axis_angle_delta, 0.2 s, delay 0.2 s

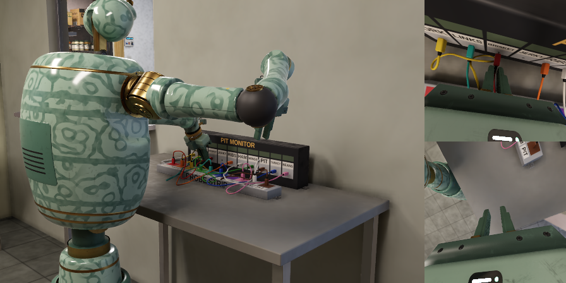R 371 -364 1083, 6 29 -96, 98 -20 0, 23. L 686 183 883, 49 1 -87, 1 -100 0, 8. Base. Camera -723 -1220 1311, 71 68 -18, 70 -72 0

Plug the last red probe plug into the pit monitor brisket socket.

right position: 0.0 0.0 0.0
left position: 1.6 0.1 0.1; rotation: 0.05 -1.00 -0.06 1.0; gripper: 0.9
base: 0.0 0.0 0.0
